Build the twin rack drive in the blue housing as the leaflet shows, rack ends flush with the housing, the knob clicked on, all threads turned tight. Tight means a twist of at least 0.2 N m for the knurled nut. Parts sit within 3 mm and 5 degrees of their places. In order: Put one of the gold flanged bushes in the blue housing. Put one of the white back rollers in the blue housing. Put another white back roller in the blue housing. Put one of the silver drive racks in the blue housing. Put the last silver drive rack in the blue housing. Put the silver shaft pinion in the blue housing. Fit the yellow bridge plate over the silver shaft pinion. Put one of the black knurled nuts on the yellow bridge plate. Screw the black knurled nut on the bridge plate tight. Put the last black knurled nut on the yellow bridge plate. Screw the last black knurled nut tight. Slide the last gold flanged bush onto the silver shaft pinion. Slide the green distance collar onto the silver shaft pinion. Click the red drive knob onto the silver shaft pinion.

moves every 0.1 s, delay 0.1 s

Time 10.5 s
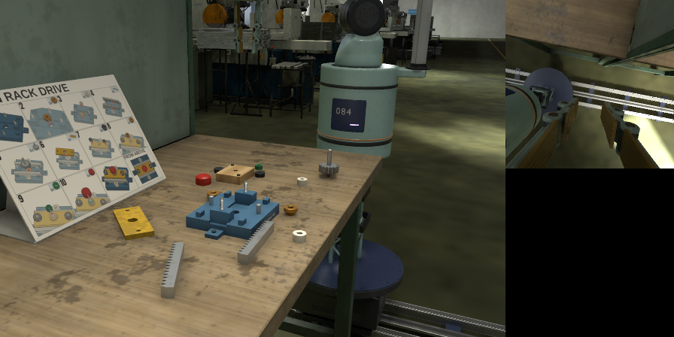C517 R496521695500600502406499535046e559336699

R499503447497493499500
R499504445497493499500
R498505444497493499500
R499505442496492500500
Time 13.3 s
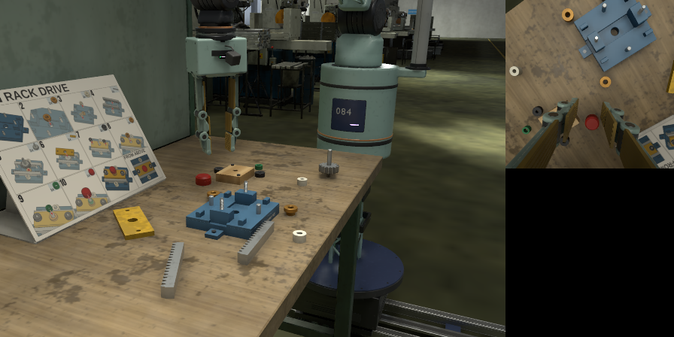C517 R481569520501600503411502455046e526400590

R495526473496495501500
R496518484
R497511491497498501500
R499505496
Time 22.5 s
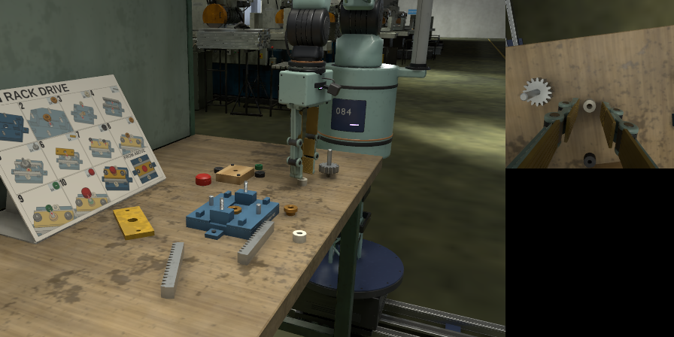C517 R533587536500600500437500423043e552394581

R500512500
R500508500
R500503501
hold
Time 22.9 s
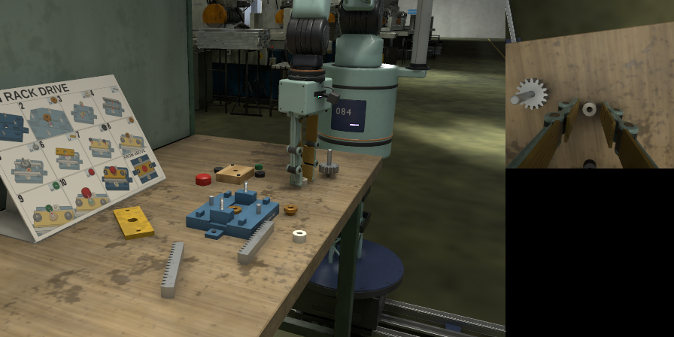C517 R533591536500600500437500423043e551398579

R500500500
hold
hold
hold
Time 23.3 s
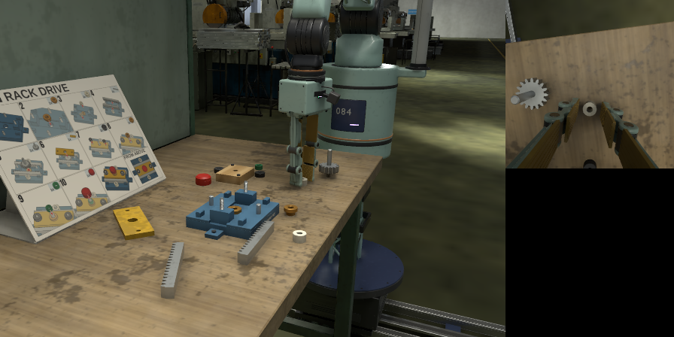C517 R533591536500600500437500423043e551398579

R500500500500500500472
hold
hold
hold
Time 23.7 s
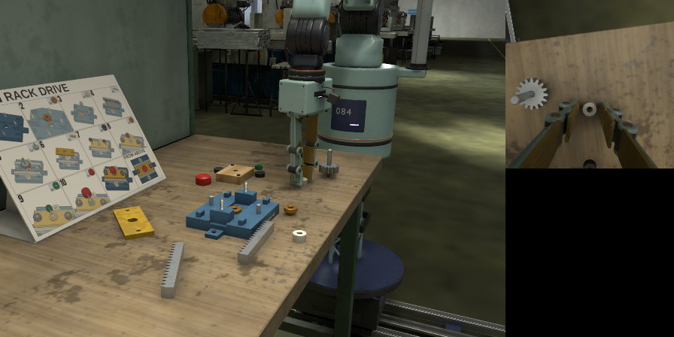C517 R533592536500600500437500423035e551398579

hold
hold
hold
hold
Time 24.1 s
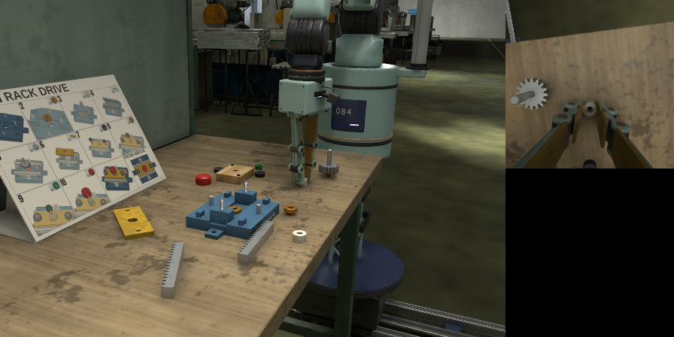C517 R533591536500600500437500423025e551398579

R499493499
R497485497
R488478489500501500500
R477477478500502500500
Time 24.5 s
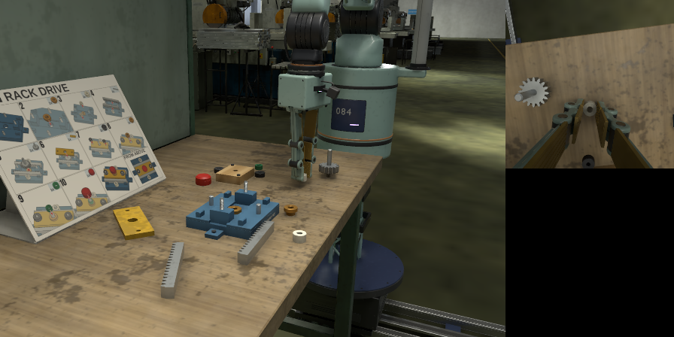C517 R532587535500600500436500423025e551396580

R467479468501503500500
R462481462500504500500
R459483460500505500500
R459484460499506501500
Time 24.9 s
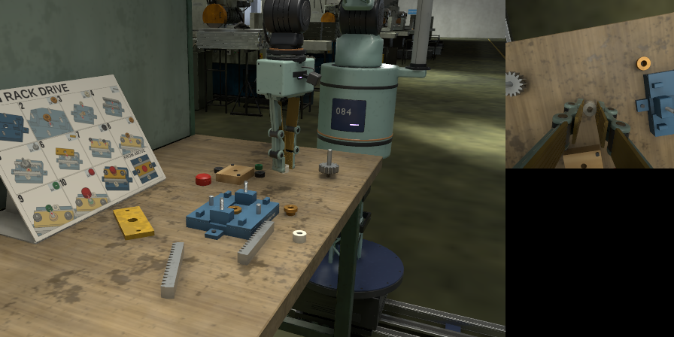C517 R518578522501600501433502426025e546396582

R459484460498506502500
R459485460498505502500
R459488460498505501500
R459494459498505501500
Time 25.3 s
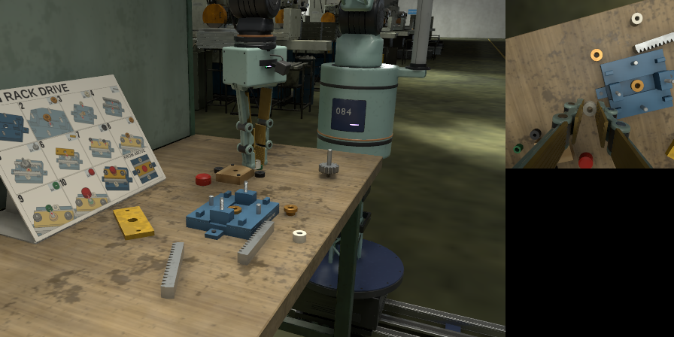C517 R500571505501600502427502432025e539403580

R459503460498505502500
R460511462498505502500
R469518469498505502500
R479520478497505502500
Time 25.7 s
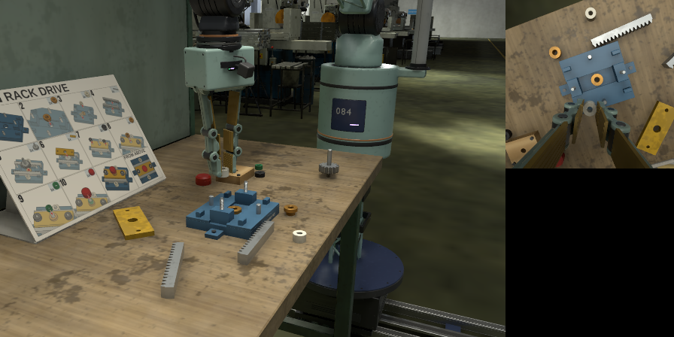C517 R483572489502600503422503438025e530420574

R489518489497504503500
R496514496498502502500
R500508500
hold
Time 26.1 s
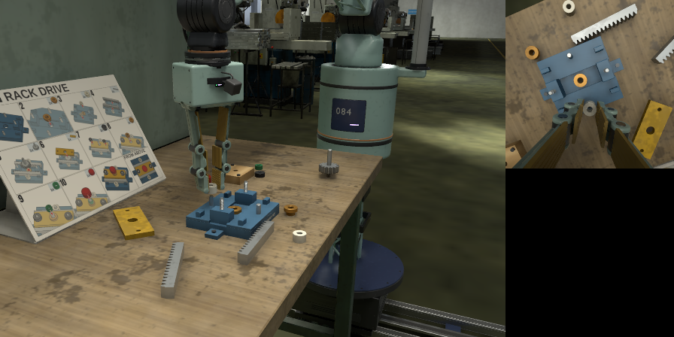C517 R479579485500600501419501441025e527430571

hold
hold
hold
R500502499
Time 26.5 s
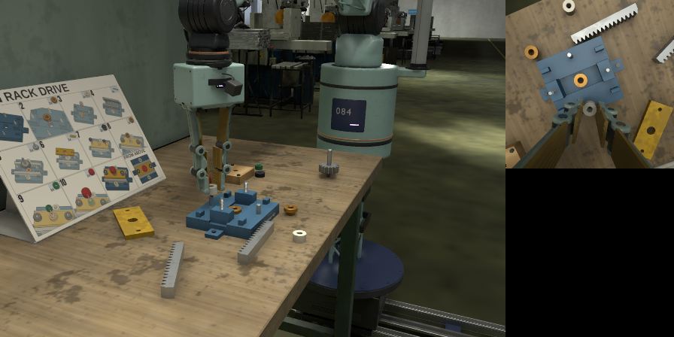C517 R479579485500600500419500441025e527429571

R500503499
R500505499
R500505500
R500506500
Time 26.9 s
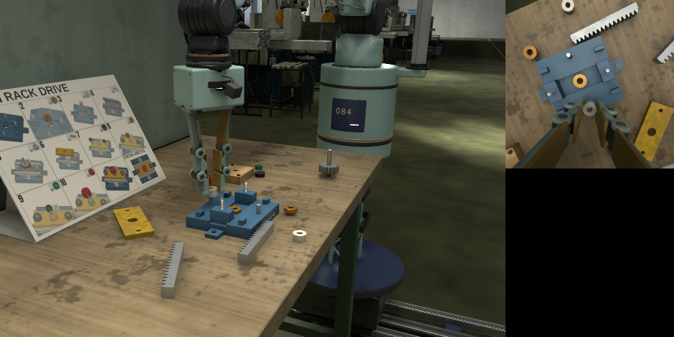C517 R479580485500600500419500441025e527430570

R500506501
R500506500
R500506500
R500506500
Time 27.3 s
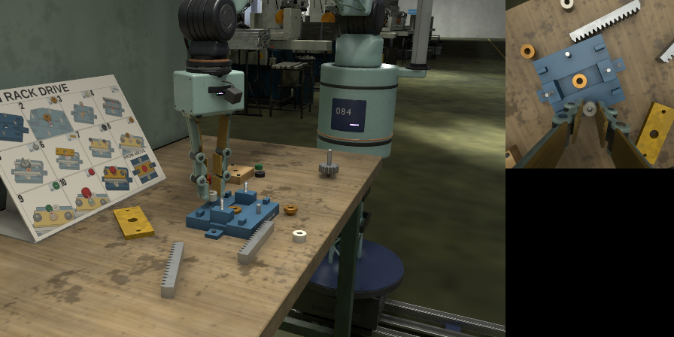C517 R479583485500600500419500441025e527432570

R500506500
R500506500
R500505500
R500503500
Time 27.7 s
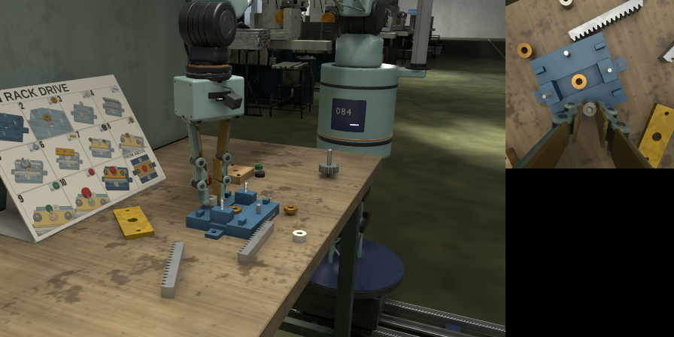C517 R479585485500600500419500441025e527433569

hold
hold
R500501500500500500513
hold
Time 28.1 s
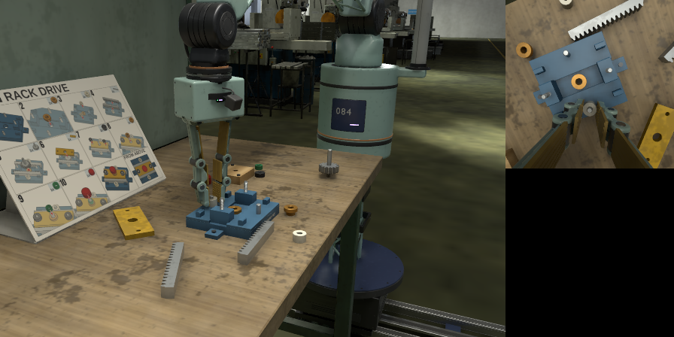C517 R479586485500600500419500441025e527434569

hold
hold
hold
hold
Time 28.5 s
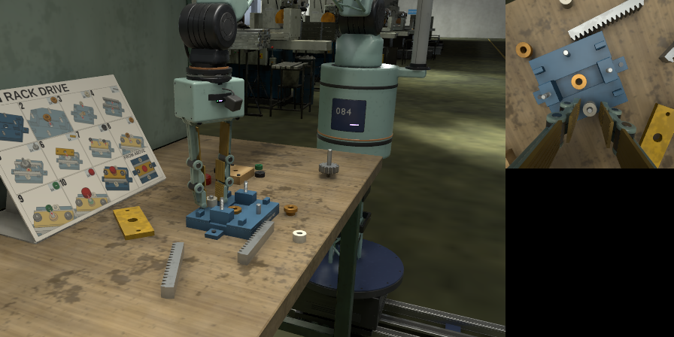C517 R479586485500600500419500441038e526434569

hold
hold
R500492500500500500504
R502483498
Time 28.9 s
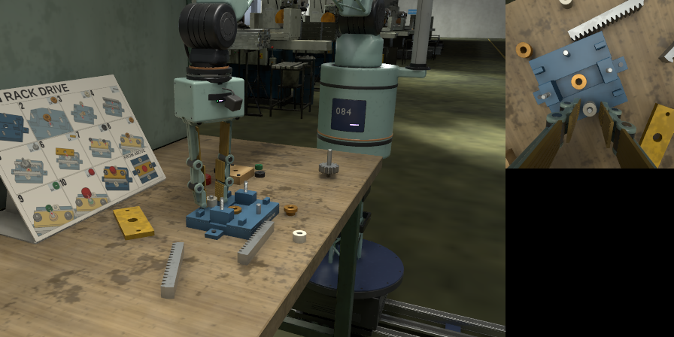C517 R479586485500600500419500441038e526434569

R512473492500501500500
R525470484500502500500
R539473474500503500500
R548480468501504500500
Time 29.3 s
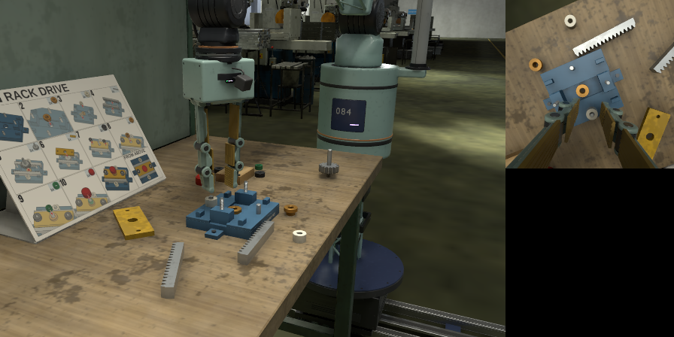C517 R486574480500600499418499443042e531428570

R553496466501505500500
R554508465501505500500
R552516466500505500500
R548519467499505499500
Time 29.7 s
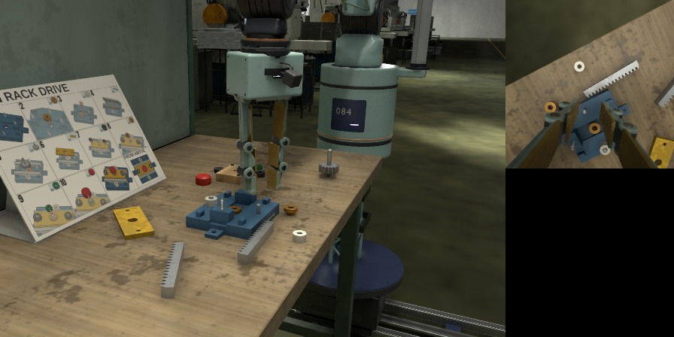C517 R509573465499600501414500449042e545430562

R539521475499505499500
R527522482499504499500
R514521491499503499500
R504514497498502499500
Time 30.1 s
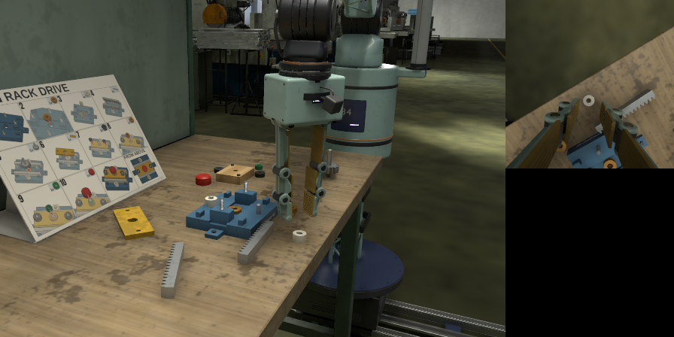C517 R523582455500600502411500455042e554441554

R499507500
hold
R500500500
R501500500500500500500
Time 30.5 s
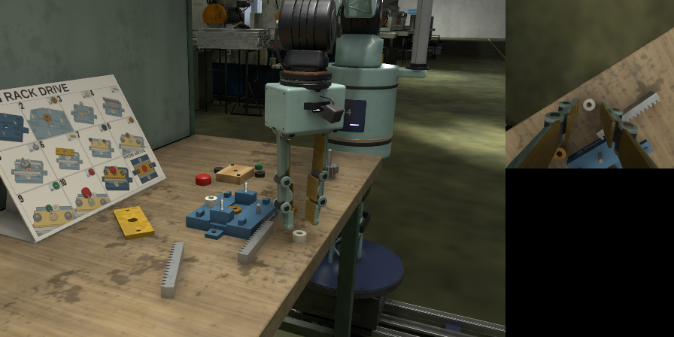C517 R523584455500600500410500456042e554443554

hold
hold
R500504500
R500509500
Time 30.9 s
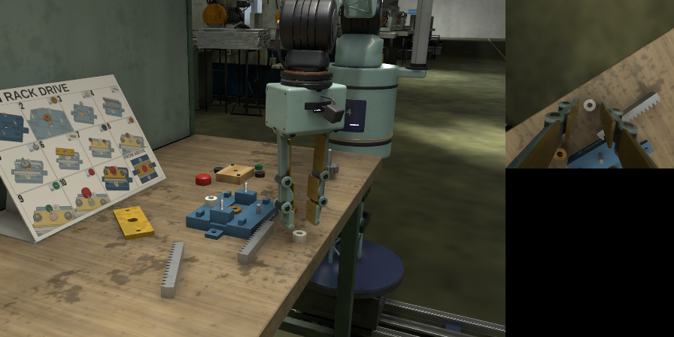C517 R524584455500600500410500457042e554443554

R500514500
R500515500
R500512500
R500508500
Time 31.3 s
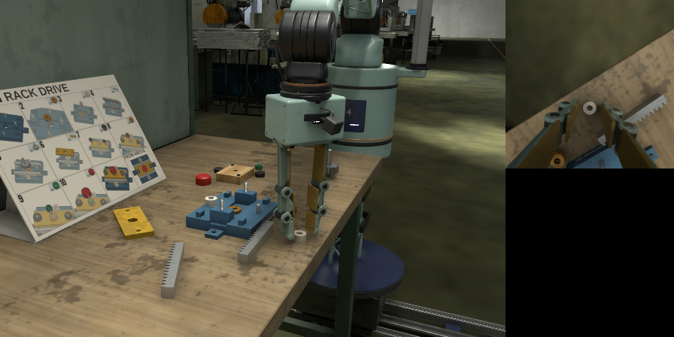C517 R524590455500600500410500457042e554447553

hold
R500500500
R500500500
hold
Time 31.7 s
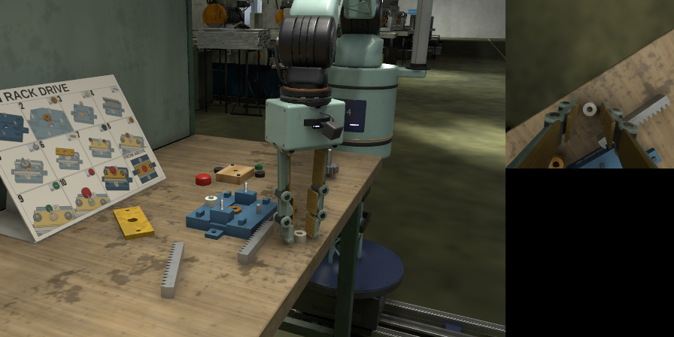C517 R524591455500600500410500456042e554448552

R500500500500500500473
hold
R500500500
hold
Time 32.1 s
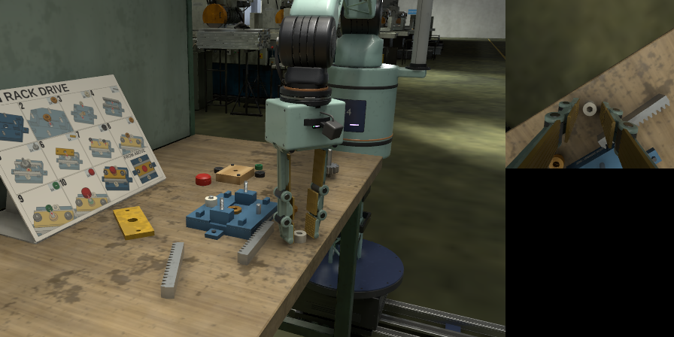C517 R524591455500600500410500457039e554447552

hold
hold
hold
hold
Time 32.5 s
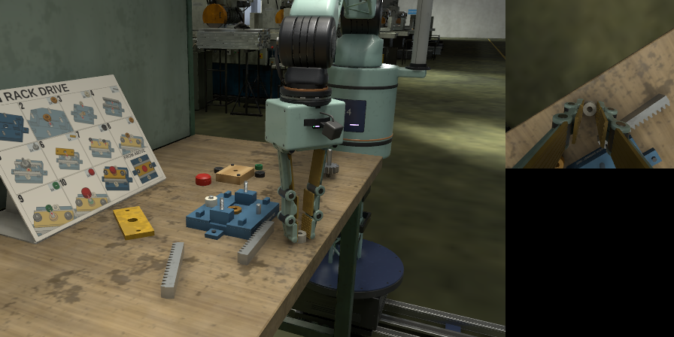C517 R524591455500600500410500456024e554448552

R499493501
R497484503
R488473511500501500500
R478470520500503500500
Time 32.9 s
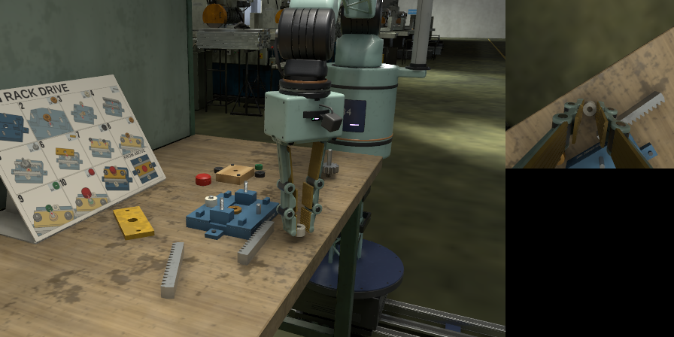C517 R523587456500600500410500457024e554445553

R468470530501506499500
R463475535501508499500
R467488531501509499500
R475499524502508500500
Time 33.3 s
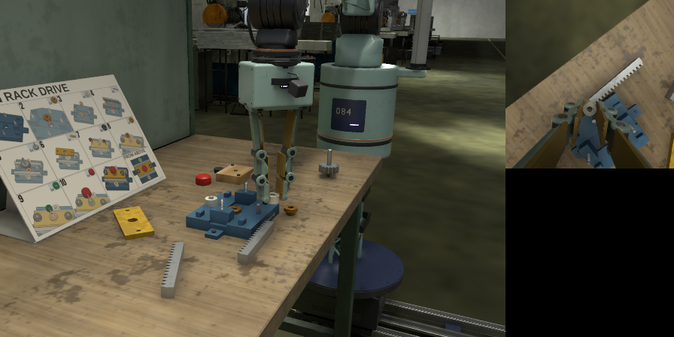C517 R509575469500600498406499465024e547429562

R486509512502506501500
R496511504502504501500
R500508500
hold
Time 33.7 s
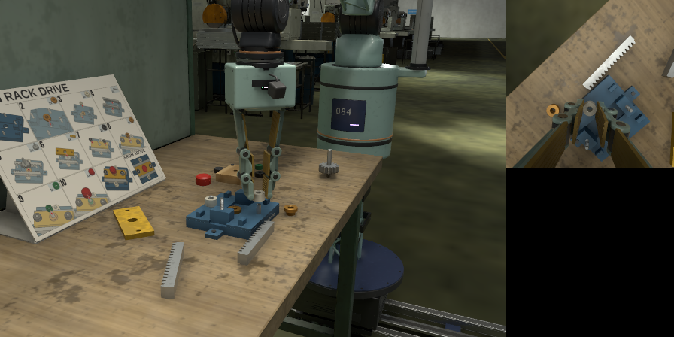C517 R504578473500600500404500473024e542428564

hold
hold
hold
R500502500
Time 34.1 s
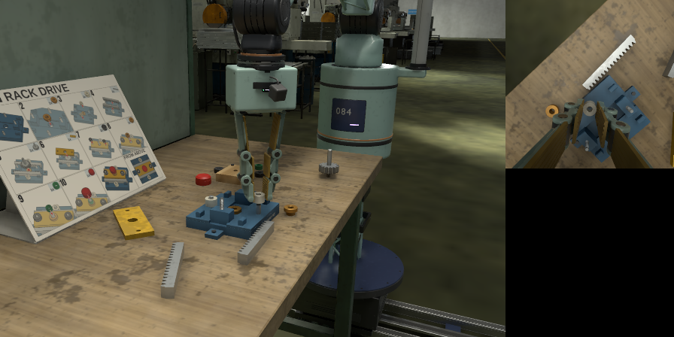C517 R504579473500600500404500473024e543428564

R500504500
R500505500
R500505500
R500505500
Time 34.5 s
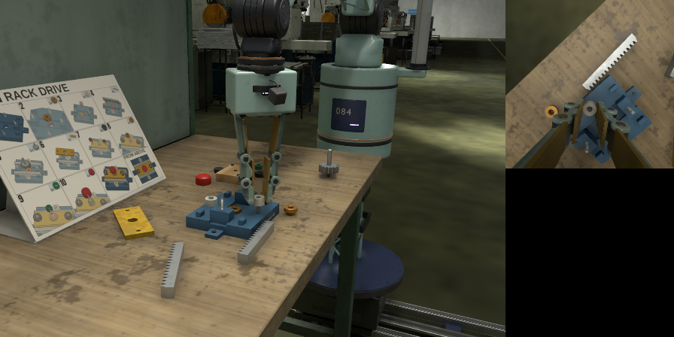C517 R504580473500600500404500473024e542429563

R500506500
R500508500
R500507500
R500506500
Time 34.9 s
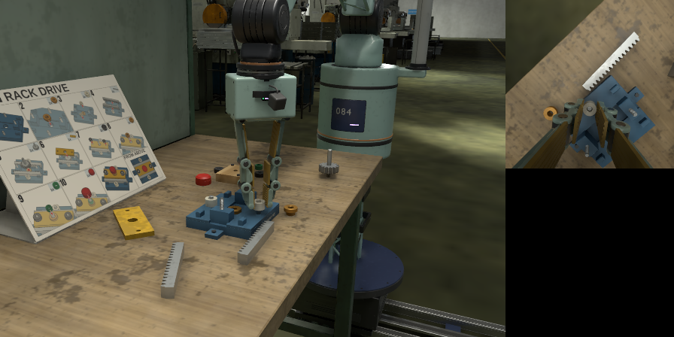C517 R504583473500600500404500473024e542431563

R500506500
R500506500
R500504500
R500502500
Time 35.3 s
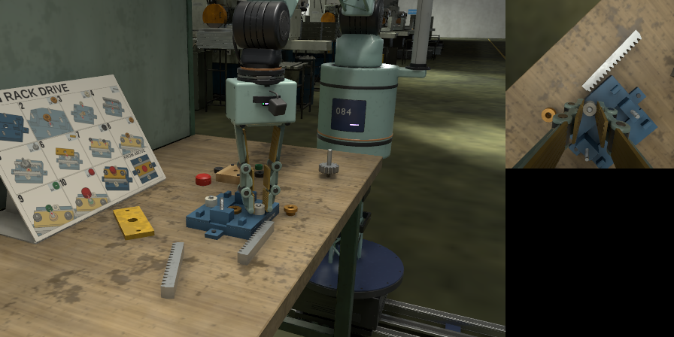C517 R504585473500600500404500473024e542432562

hold
hold
R500501500500500500513
hold
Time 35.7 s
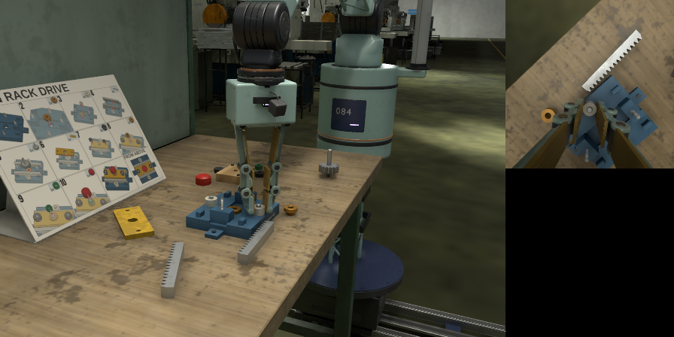C517 R504585473500600500404500473024e542432562

hold
R500500500
hold
hold
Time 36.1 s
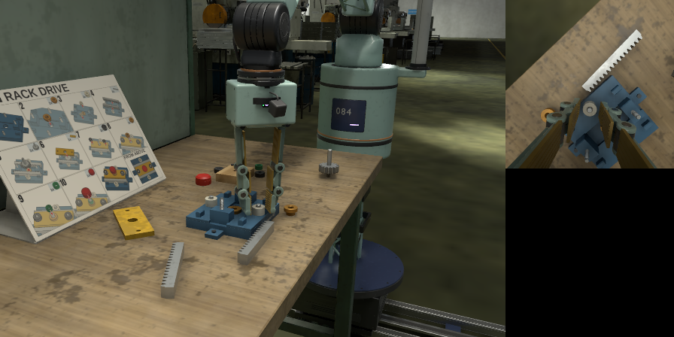C517 R504586473500600500404500473038e542433562

hold
hold
R500493500500500500540
R500485499500499500540
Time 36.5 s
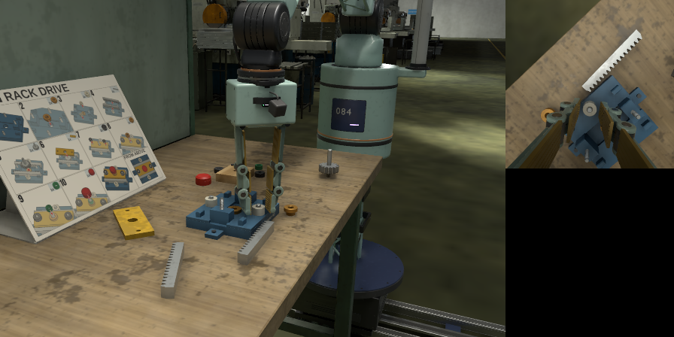C517 R504585473500600500404500473038e542432562

R500473495500495500540
R501468488500488500540
R502475472501478500540
R503490457501470500540
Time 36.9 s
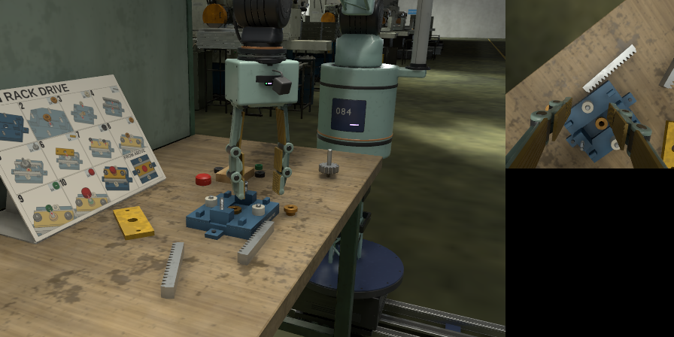C517 R505574470499600499408499461078e543428564

R503512452501467500540
R503524457500467500540
R502530468499467500540
R501531480498468500540
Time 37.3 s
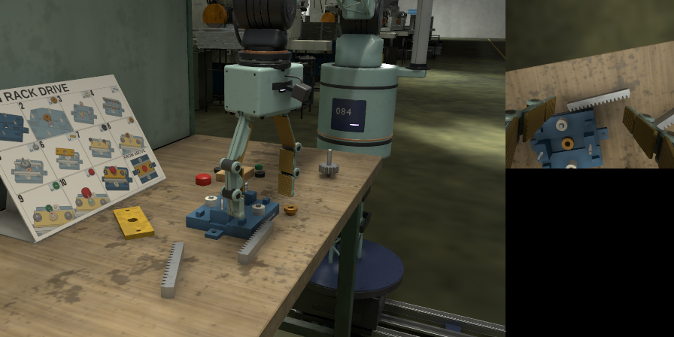C517 R506578451500600502437502422135e545450555

R500523491497476500528
R499515497497485500500
R499508499498493500500
R499502500
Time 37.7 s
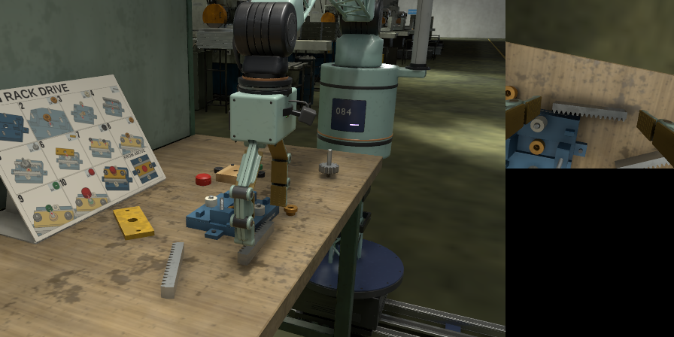C517 R506587448500600501465501406170e545463552

hold
hold
R500506500
R500511500
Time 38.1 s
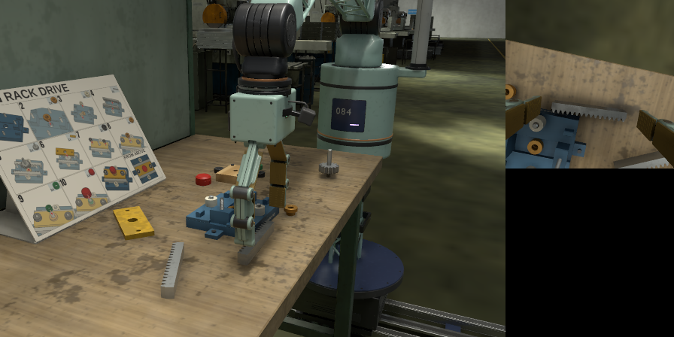C517 R506587448500600500465500406170e544462552

R500517500
R500517500
R500514500
R500509499
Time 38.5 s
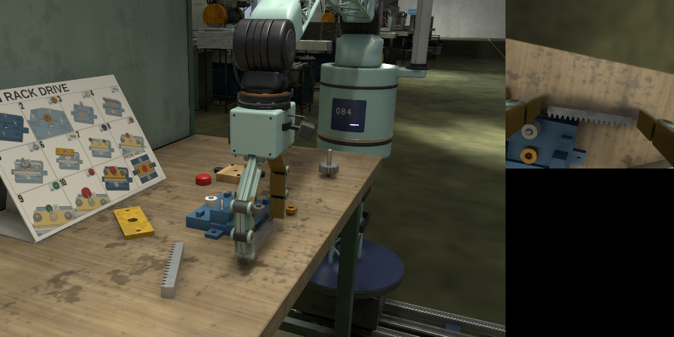C517 R506593448500600500465500406170e544466551

R500504499
hold
hold
R500499500
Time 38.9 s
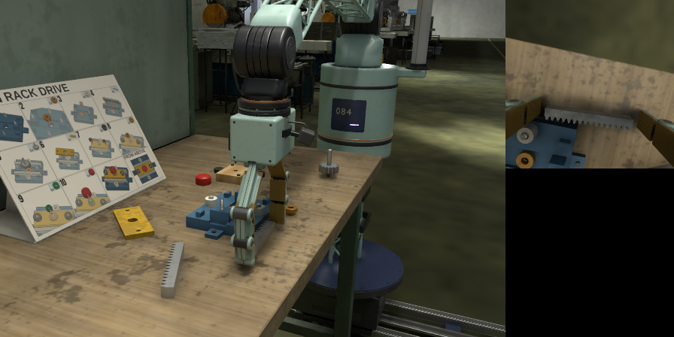C517 R506595448500600500465500406170e544468551

R500500500500500501469
hold
R500500500500500500500
hold
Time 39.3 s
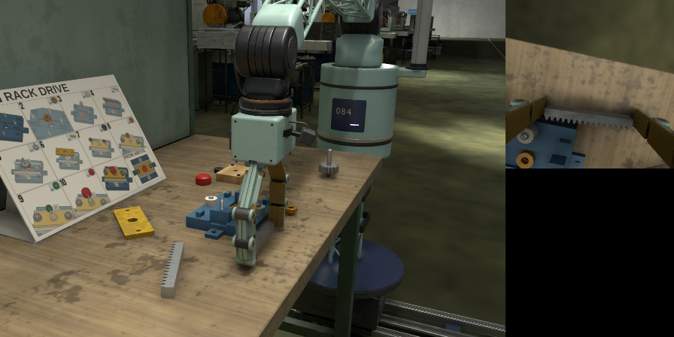C517 R506595448500600500465500406153e544468551

hold
hold
hold
hold
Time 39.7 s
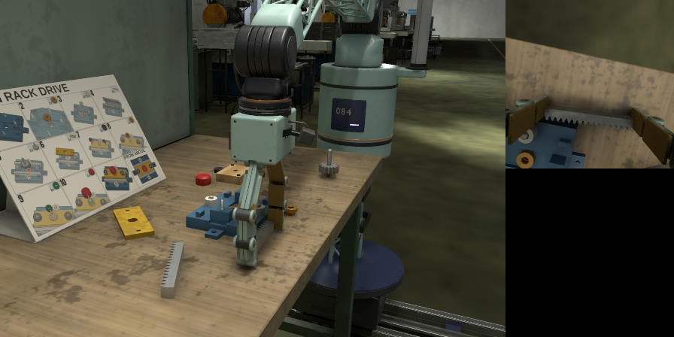C517 R506595448500600500465500406150e544468551

R500493500
R500484500
R499468503
R499458507500501500500
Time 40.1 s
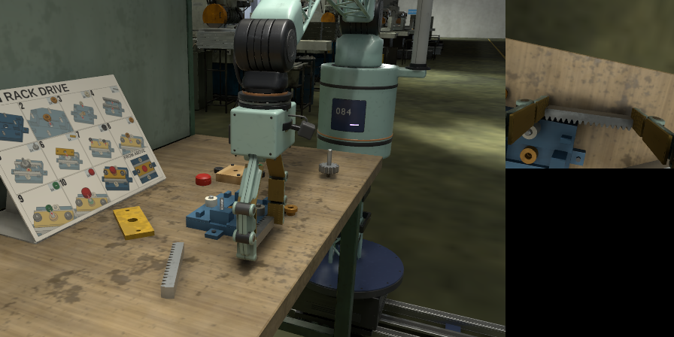C517 R506591448500600500465500406150e544465551

R497460521500502500500
R495470535501503500500
R492481545501503499500
R492485551502503499500
